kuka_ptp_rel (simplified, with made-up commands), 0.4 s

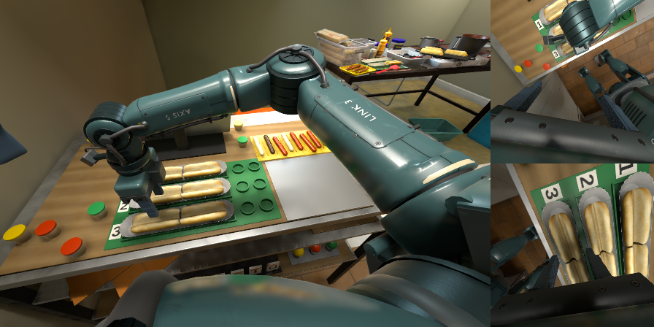R joints 98 4 -102 86 -81 80 6, 430 54 98, 0 -1 -100, 96 -28 0, 52. L joints 125 38 -82 104 -54 109 21, 351 140 374, 0 -1 -100, -80 -60 1, 110. Torso joints 404. Base. Head -24 44. Camera 104 -33 476, 66 -29 -70, -41 -91 0

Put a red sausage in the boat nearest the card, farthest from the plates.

R: PTP_REL {A1 4.33, A2 17.23, A3 -0.23, A4 7.92, A5 2.14, A6 2.48, A7 8.52}
R: GRIP(23.5)
L: PTP_REL {A1 -0.07, A2 0.12, A3 -0.01, A4 0.13, A5 -0.05, A6 -0.06, A7 -0.02}
